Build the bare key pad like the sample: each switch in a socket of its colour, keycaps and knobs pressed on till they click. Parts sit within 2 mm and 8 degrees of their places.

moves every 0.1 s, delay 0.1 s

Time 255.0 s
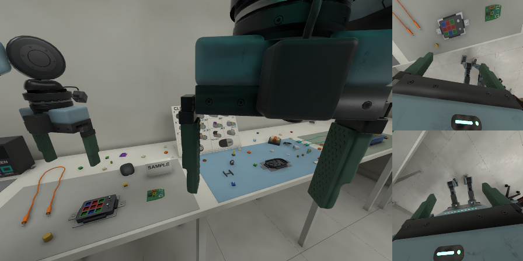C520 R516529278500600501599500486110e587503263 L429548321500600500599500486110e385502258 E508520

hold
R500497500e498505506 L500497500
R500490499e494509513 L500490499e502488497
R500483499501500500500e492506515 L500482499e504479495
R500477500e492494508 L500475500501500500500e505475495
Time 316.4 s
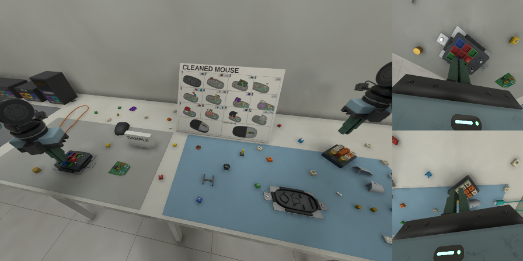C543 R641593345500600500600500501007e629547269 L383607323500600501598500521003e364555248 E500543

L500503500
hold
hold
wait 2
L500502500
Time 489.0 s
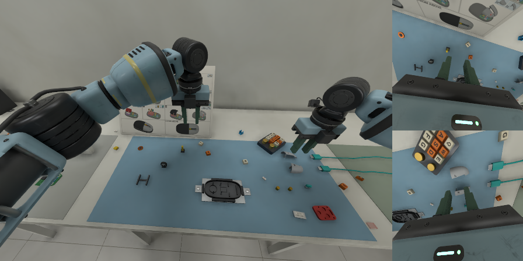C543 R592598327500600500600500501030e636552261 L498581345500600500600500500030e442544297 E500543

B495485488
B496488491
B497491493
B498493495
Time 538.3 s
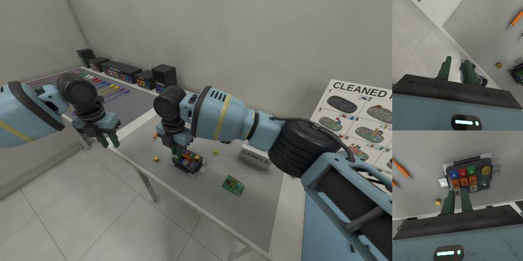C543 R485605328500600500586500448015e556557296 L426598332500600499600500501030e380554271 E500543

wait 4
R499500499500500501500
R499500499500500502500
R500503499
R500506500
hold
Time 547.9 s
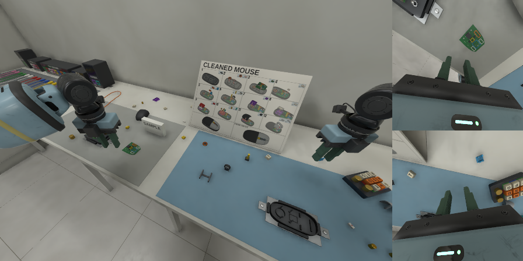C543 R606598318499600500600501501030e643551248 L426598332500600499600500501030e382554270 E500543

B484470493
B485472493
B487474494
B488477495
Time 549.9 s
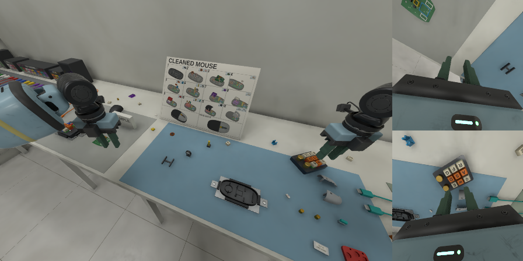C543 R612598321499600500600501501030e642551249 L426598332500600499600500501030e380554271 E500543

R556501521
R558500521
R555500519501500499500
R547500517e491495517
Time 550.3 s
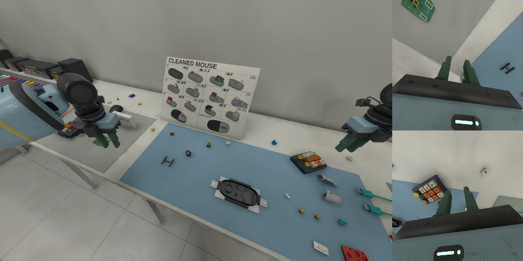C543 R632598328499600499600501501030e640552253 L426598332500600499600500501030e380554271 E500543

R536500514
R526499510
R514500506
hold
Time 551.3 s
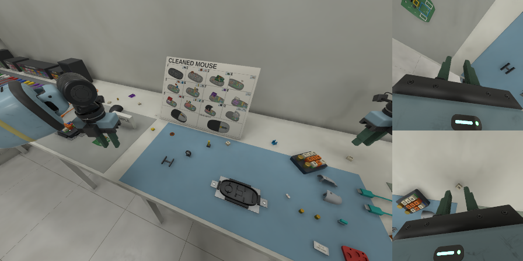C543 R653598335499600500600501501030e635550260 L426597332500600499600500501030e380554271 E500543

R500518492500535500500
R501522491499541501500
R500521493499542501500
R500521494500543500500
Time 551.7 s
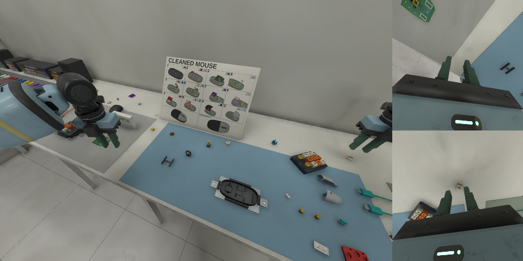C543 R653605333499600500592500460030e637553257 L426597332500600499600500501030e380554271 E500543

R500521495500540500500e503506494
R500520497500524500500e501505498
R500518500500508500500e499504501
R500512501
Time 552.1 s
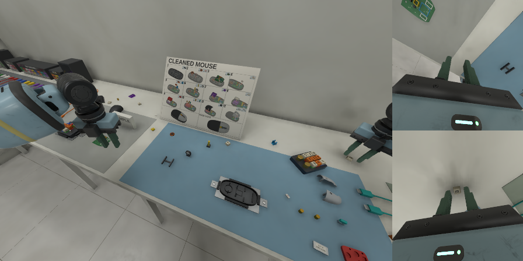C543 R653614331500600500559500419030e638556255 L426598332500600499600500501030e380554271 E500543

hold
hold
hold
hold
R499498500500499501497
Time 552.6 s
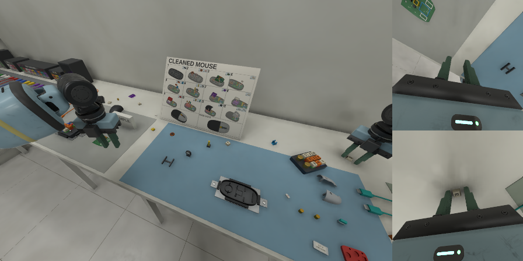C543 R653616331500600500558500418030e638557255 L426598332500600499600500501030e380554271 E500543

R499494500
R500494500500500500500
R500497500500500500497
hold
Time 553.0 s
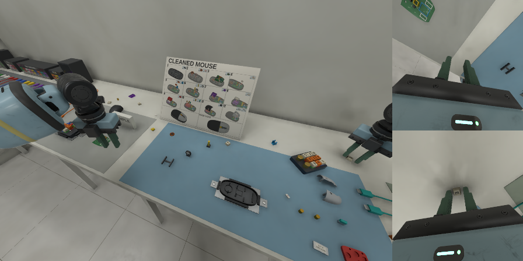C543 R653614331500600500558500418024e638556255 L426598332500600499600500501030e380554271 E500543

hold
R500500501500500500497
hold
R500499500500500500497
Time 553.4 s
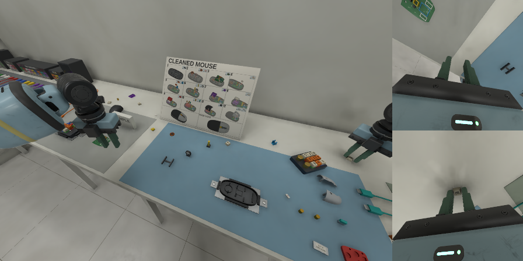C543 R653614331499600500558500419021e638556255 L426598332500600499600500501030e380554271 E500543

hold
R500500500500500500497
hold
R500501500500500500497
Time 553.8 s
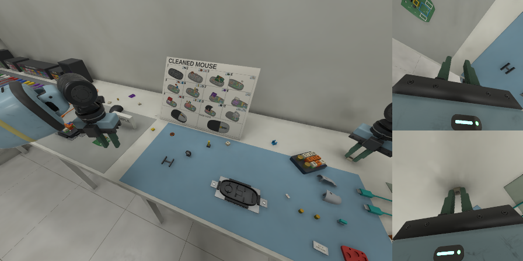C543 R653614331499600500558500419015e638556255 L426598332500600499600500501030e380554271 E500543

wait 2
R500502500
hold
R500502500500500500506
hold
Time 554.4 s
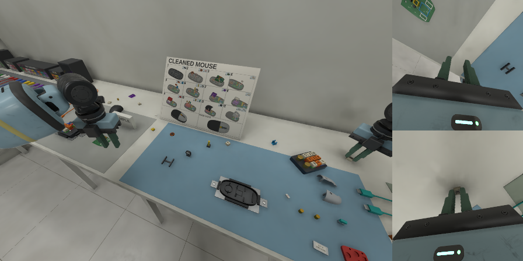C543 R653614331499600500558500419014e638556255 L426598332500600499600500501030e380554271 E500543

hold
R500501500
R500502500
hold
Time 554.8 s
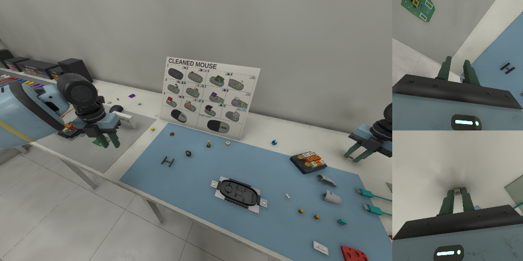C543 R653615331499600500558500419020e638556255 L426598332500600499600500501030e380554271 E500543

hold
R500500500500500500497
R500500500500500500496
hold
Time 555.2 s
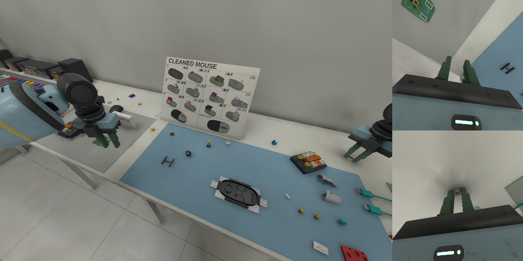C543 R653615331499600500558500419017e638556255 L426598332500600499600500501030e380554271 E500543

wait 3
R497487499
R493473498500498500500
R484464497500490500500
R473464495500481500500
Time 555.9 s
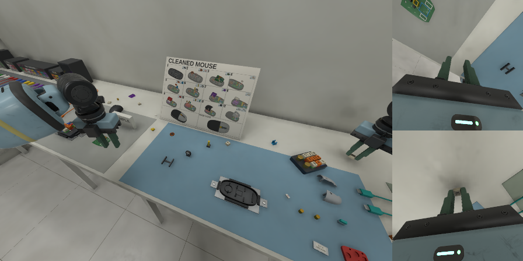C543 R652609331499600500559501419017e639555254 L426598332500600499600500501030e380554271 E500543

R458474493500476500500
R446487490500475500500
R441496489500476500500e503498494
R440500489500476500500e500498501
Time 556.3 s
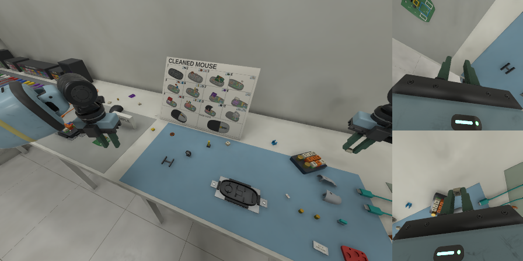C543 R638598328500600500579500439017e641552251 L426598332500600499600500501030e380554271 E500543

R439501489499476500500
R439501489499476501500
R439500489500476501500
R440500489500476501500
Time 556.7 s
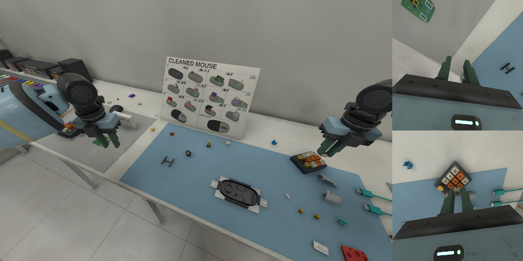C543 R611597323500600500596500471017e640552253 L426598332500600499600500501030e380554271 E500543

R440500490500475501500e486503523
R440500490500475500500e484502525
R440500489500476500500e481503527
R440500489500476501500
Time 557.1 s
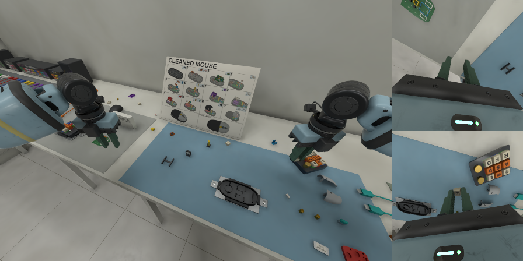C543 R582597318500600500599500513017e634554262 L426598332500600499600500501030e380554271 E500543

R441500489500476501500
R442500489500476500500
R448500491500476500500
R455500492500477500500
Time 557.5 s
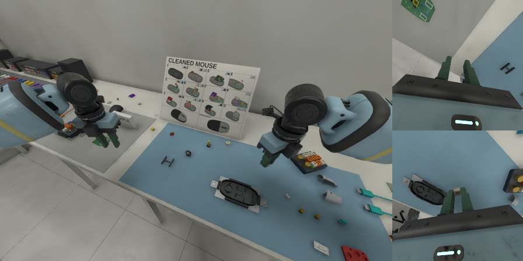C543 R556597313500600500588500548017e622556275 L426597332500600499600500501030e380554271 E500543

R466500494500480501500
R476499496500485501500e483498512
R487499498500492500500
hold
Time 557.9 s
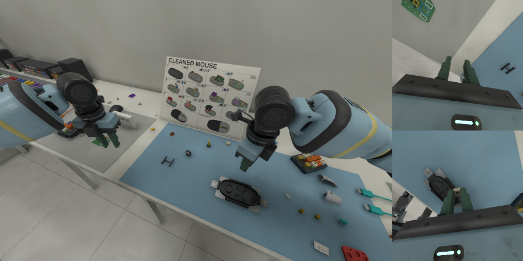C543 R540597310500600500569500572017e611557283 L426597332500600499600500501030e380554271 E500543

R500501500
hold
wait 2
B501501500
B502503501
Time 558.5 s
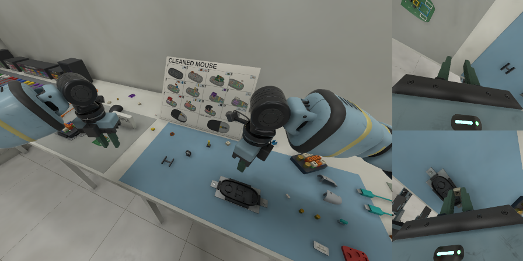C543 R539597310500600500568500574017e611557284 L426597332500600499600500501030e380554271 E500543

B503505503
B505508504
B508512505
B510515507
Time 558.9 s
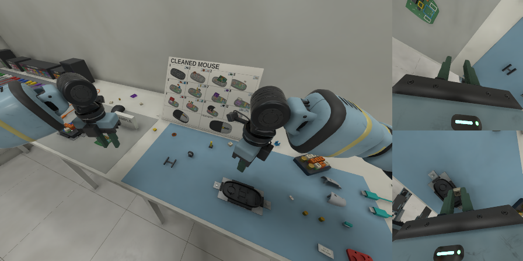C543 R539597310500600500568500573017e610557284 L426597332500600499600500501030e379554271 E500543

B511517508
B512519509
B514522510
B516525512
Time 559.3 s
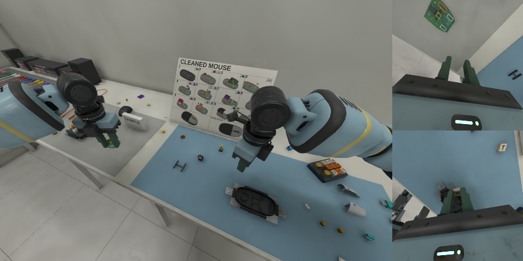C543 R539597310500600500568500573017e610557284 L426597332500600499600500501030e380554271 E500543

B517527513
B518529513
B520531514
B521532515
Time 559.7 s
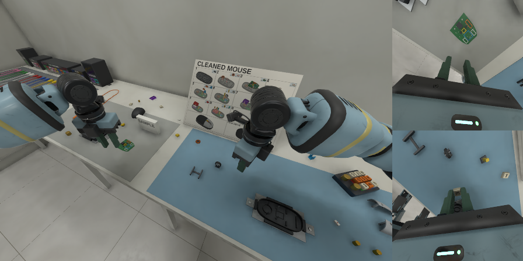C543 R539597310500600500568500573017e610557284 L426597332500600499600500501030e380554271 E500543

B522534516
B522535517
B523537517
B524538517
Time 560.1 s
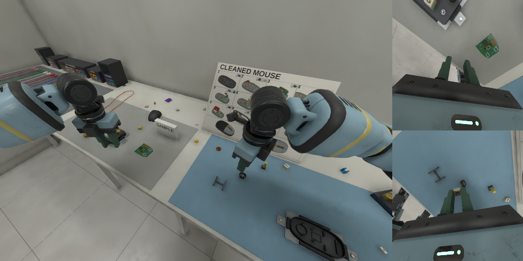C543 R539597310500600500568500573017e610557284 L426597332500600499600500501030e380554271 E500543

B524539518
B525539519
B525539518
B525540518
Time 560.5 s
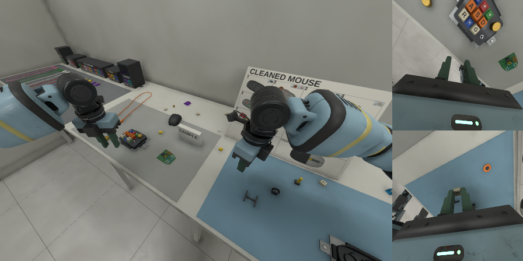C543 R539597310500600500568500573017e611557284 L426597332500600499600500501030e380554271 E500543

B525540518
B525539519
B524539518
B524538518
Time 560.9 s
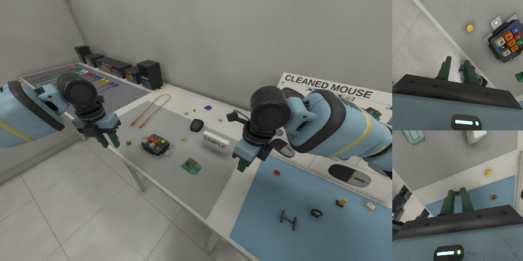C543 R539597310500600500568500573017e611557284 L426597332500600499600500501030e380554271 E500543

B523537517
B523536517
B522534516
B521533515
